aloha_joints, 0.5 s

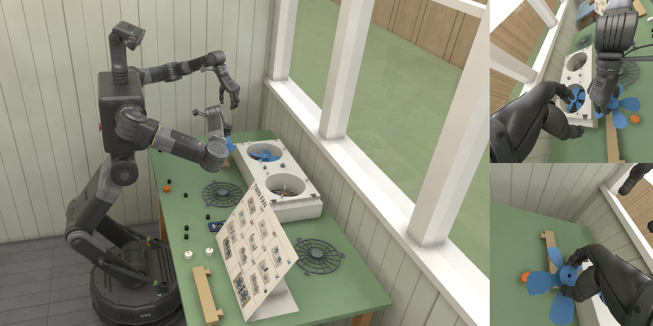R joints 68 18 -78 102 52 -66 31, 429 77 957, 0 0 -100, 61 79 0, 38, tips 15 18 124, 24 72 125, 7 72 125, -10 42 56, -22 42 51. L joints 74 43 -53 100 88 -81 -8, 481 141 1118, 0 0 -100, -50 87 0, 58, tips 15 -10 125, 24 -83 126, 6 -83 125, -10 -40 66, -22 -40 59. Torso joints 354. Base. Camera -34 -1679 2006, 27 80 -54, 96 -28 6
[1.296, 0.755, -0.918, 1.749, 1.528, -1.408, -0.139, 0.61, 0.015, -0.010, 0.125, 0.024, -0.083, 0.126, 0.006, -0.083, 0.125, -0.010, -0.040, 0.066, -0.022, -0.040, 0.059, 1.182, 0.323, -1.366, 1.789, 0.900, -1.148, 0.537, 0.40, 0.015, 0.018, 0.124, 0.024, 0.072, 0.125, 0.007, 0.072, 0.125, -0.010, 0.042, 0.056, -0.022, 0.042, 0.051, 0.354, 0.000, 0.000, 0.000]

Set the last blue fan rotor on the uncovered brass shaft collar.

[1.296, 0.756, -0.918, 1.749, 1.528, -1.409, -0.139, 0.61, 0.016, -0.010, 0.125, 0.025, -0.083, 0.126, 0.006, -0.083, 0.125, -0.010, -0.040, 0.065, -0.021, -0.040, 0.058, 1.196, 0.543, -1.292, 1.741, 0.906, -1.144, 0.598, 0.25, 0.017, 0.041, 0.119, 0.022, 0.061, 0.123, 0.006, 0.060, 0.122, -0.010, 0.042, 0.057, -0.021, 0.042, 0.051, 0.354, 0.000, 0.000, 0.000]
